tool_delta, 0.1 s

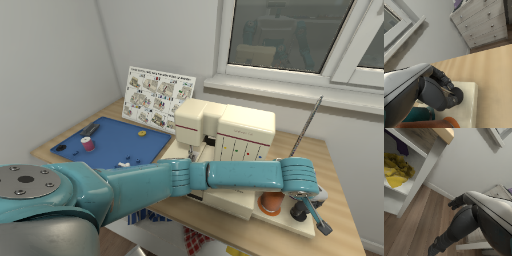R 441 663 -141, 0 100 0, 68 0 74, 96, tips 15 -12 123, 21 106 124, 4 106 125. L 322 482 239, 0 100 0, -92 1 -39, 19, tips 15 -29 124, 24 -63 125, 7 -64 125. Base. Head 43 37. Camera 1341, 0 60 80, 100 0 0

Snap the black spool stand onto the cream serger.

R500500500 L500500500500500500493t500494499i500503500m500503499
